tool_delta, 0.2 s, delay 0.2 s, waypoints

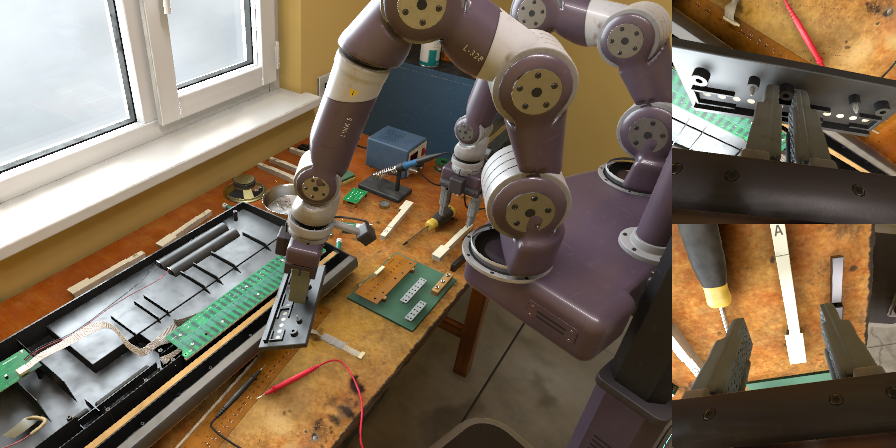R 314 710 1080, 0 100 0, 80 0 -60, 60. L -40 605 676, -13 99 2, -14 0 -99, 11. Base. Camera 1553, 2 57 82, 100 -4 0

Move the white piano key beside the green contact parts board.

R497501514500500500467 L500500499500499501489 B500500500
